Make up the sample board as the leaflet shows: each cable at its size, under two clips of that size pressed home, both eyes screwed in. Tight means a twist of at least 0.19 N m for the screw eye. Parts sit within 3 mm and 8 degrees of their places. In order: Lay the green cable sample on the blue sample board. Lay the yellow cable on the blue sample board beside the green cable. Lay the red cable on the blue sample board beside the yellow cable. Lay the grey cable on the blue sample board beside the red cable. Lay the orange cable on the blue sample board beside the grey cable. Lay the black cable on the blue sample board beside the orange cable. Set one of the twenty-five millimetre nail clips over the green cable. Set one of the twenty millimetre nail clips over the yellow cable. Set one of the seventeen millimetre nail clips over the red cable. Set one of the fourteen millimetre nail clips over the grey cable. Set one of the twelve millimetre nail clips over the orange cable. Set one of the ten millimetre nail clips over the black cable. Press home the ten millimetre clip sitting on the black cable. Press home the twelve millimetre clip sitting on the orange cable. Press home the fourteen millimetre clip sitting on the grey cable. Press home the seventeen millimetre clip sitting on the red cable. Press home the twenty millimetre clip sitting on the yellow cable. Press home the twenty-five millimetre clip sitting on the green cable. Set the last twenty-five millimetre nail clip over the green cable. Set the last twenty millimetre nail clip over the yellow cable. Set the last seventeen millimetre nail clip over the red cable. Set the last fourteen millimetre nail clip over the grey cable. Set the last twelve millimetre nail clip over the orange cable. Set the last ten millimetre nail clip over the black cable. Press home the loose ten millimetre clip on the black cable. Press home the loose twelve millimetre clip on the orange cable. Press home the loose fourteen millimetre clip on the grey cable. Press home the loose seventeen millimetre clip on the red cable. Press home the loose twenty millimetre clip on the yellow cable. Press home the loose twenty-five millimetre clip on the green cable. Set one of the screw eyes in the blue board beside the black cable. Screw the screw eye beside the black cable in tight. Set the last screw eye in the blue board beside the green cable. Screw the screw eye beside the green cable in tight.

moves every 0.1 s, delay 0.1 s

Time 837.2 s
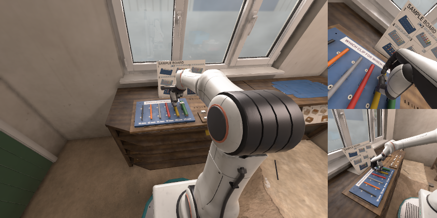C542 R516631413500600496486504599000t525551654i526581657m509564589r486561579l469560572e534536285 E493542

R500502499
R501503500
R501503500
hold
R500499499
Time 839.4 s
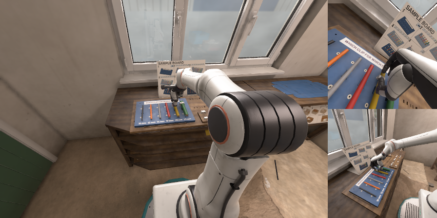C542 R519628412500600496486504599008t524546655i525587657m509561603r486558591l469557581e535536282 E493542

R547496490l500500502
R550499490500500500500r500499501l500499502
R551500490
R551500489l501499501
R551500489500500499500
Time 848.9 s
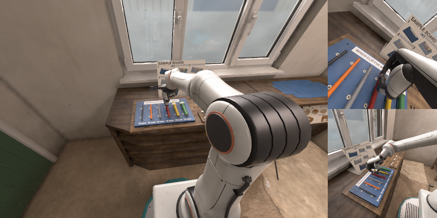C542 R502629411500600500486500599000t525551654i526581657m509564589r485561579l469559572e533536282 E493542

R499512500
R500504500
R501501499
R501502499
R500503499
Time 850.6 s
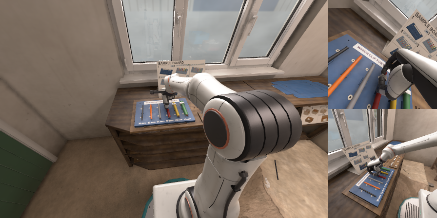C542 R501634411500600500486500599005t525548654i526584657m509564589r485561579l469559572e532536283 E493542

Rt500499500m500499506r500499502l500499502
Ri500502500r500499502
Rm500499504r500499502l500499502
R500495499r500499503l501500502
R500486499l501500502
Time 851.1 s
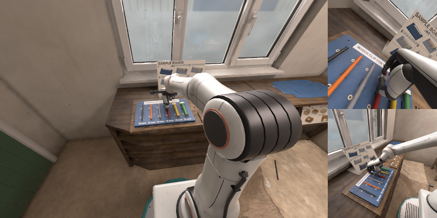C542 R501633411500600500486500599007t524547654i525587657m509563595r486559582l468558575e532536283 E493542

R510482499m500499504r500500504l502498504
R527484497t500499500m500499507r500501505l501498505
R542490495m500500508r500500505l500500504
R550495493m500500506l500500504
R553499493r500500503
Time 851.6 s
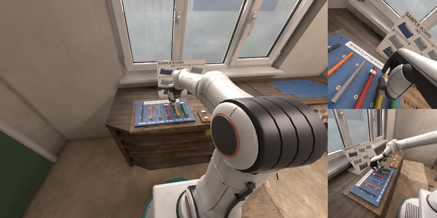C542 R518627409500600501486499599007t524546654i525587657m509562603r486559589l469557581e535535278 E493542

R554500494m500500502r500500503
R555499493499500500500r500499502l501500502
R555500493m500500501r500499502l501499502
R555500494
R554500493r500499501
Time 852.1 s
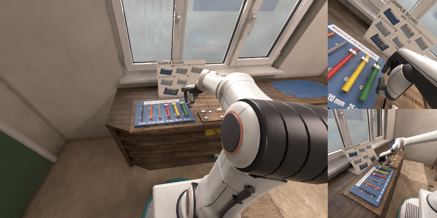C542 R547627407499600500485500599007t524546654i525587657m509562605r486558593l470556584e538535277 E493542

R555499493r500499501
R554499494
R554500494
R555500493
R554500493
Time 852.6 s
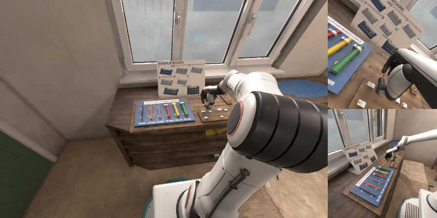C542 R578627403500600500485500599007t524546654i525587657m509561605r486557594l470555585e543536282 E493542

R554500494
R553500494
R553499494
R544502494
R529508496
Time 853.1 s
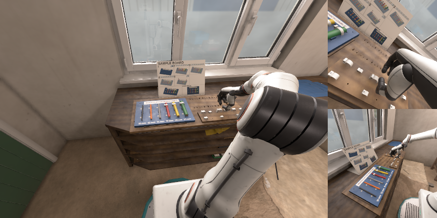C542 R606627401500600500485500599007t524546654i525587657m509561605r486557594l470555585e554539290 E493542

R513509498
R503505499
R500500499
hold
hold
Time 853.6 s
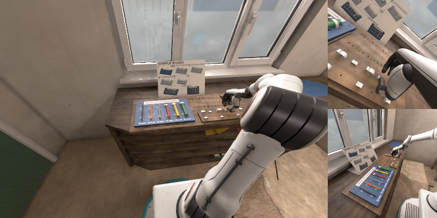C542 R610630400500600500486500599007t524546654i525587657m509561605r486557594l470555585e555540291 E493542

hold
hold
R498499500
hold
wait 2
R499506499
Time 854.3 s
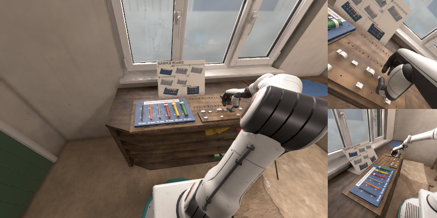C542 R610630400500600500486500599007t524546654i525587657m509561605r486557594l470555585e555540291 E493542

R499513499
R499516499
R499513500
R499508500
hold
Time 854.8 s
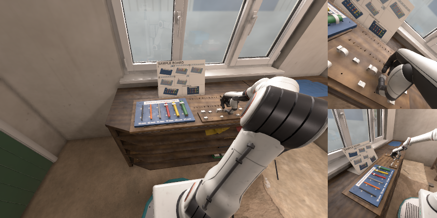C542 R609637401500600500486500599007t524546654i525587657m509561605r486557594l470555585e556541293 E493542

hold
hold
Rt500505501i500495500
hold
Rt500504500i501495500
Rt500503500i501494500
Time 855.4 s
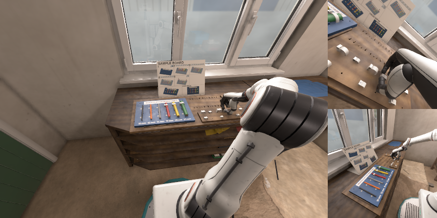C542 R609637401500600500486500599001t525550655i525583657m509561605r486557594l470555585e556541293 E493542

Rt500503500i500498500
Rt500500499i500498499
Rt501503497i501496497m500500497r500500496l500501497
Rt501505496i501494496m500499495l501501496
Rr500500496
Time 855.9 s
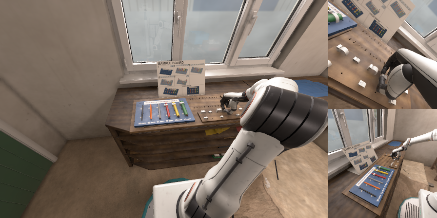C542 R609637401500600500486500599000t525551654i526581656m509561602r486557591l470556582e556541293 E493542

Rt501506498i501494498m500500495r500500496l501501496
Ri501494498m500500495r500500496
Rr500501496l501501497
Rm500500496r500501496l500501497
R499495499m500500496r500501496l500501497
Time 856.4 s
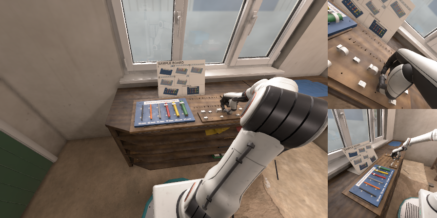C542 R609637401500600500486500599000t525551654i526580657m509561595r486558585l470558577e556541293 E493542

R499487499
R497476499m500501496r499501496l500501497
R493467500
R481469501
R462482503i501494497m500502498r500502499l500500499
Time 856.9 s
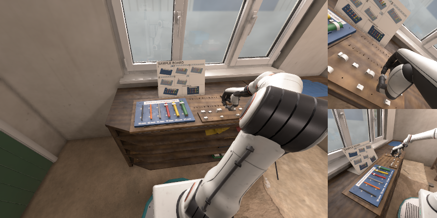C542 R605624401501600500486500599000t525551654i526580657m509562590r486559580l469559573e552539289 E493542

R449494503
R446498504
R446499504
R446499503
R446499503
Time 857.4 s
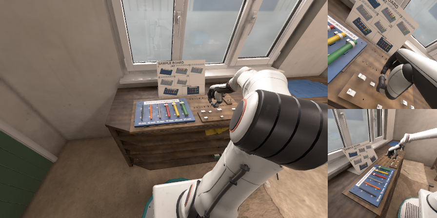C542 R576623403501600500486500599000t525551654i526580656m509564589r486560580l469559573e542536280 E493542

R446499504
R446500504
R446500504
R447499504
R446499503
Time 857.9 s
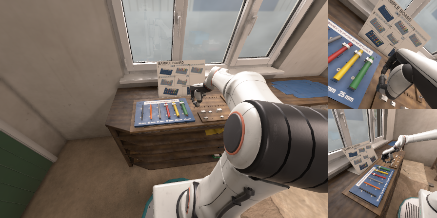C542 R546623405501600499486501599000t525551654i526580656m509564589r486560580l469559573e537535274 E493542

R446499504
R447499504
R446499504
R446499504
R447499504
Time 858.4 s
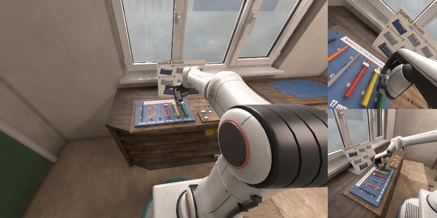C542 R516623407501600499486501599000t525551654i526580656m509564589r486560580l469559573e535535275 E493542

R446499504501500501500
R447501503
R449502504
R460508503
R479516501
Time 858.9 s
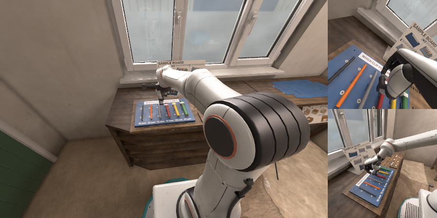C542 R489625409501600500486500599000t525551654i526580656m509564589r486560580l469559573e531536282 E493542

R493517499
hold
R501501499
hold
hold
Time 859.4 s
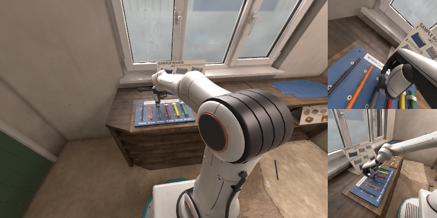C542 R487629409500600500486500599000t525551654i526580656m509564589r486560580l469559573e530536283 E493542

hold
hold
R503499499
hold
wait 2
R500505499504502500500
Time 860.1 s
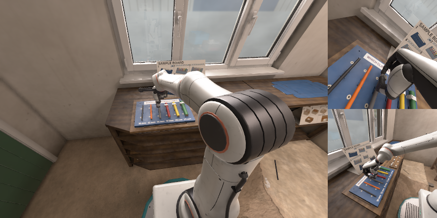C542 R487629409500600500486500599000t525551654i526580656m509564589r486560580l469559573e530536283 E493542

R499511498507503500500
R499509497505502500500
R500504498
R501502499
R501503500
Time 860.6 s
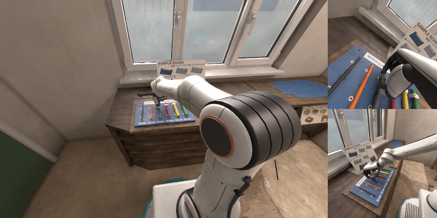C542 R487633409500600507489493599000t525551654i526580656m509564589r486560580l469559573e531536281 E493542

R501503500
R501503499
hold
hold
hold
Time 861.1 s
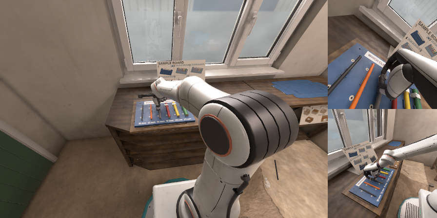C542 R487635409500600507489494599000t525551654i526580656m509564589r486560580l469559573e530536282 E493542

Rt500503499i500496498
Rt500501500i500499500
Rt500499500i500501500
Rt500498500i500502500
Rt500498499i500502499
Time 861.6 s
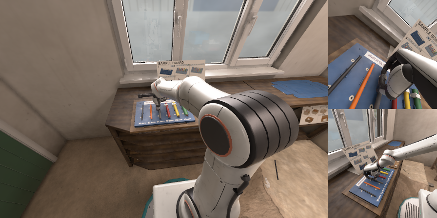C542 R487635409500600507489493599002t525550655i526582657m509564589r486560580l469559573e530536282 E493542

Rt500497500i499503500
Rt500497500i499503500
Rt500498500i499503500m500498506r500499502l501498503
Ri500502500m500497510r500497509l501496505
Rm499498512l501497508
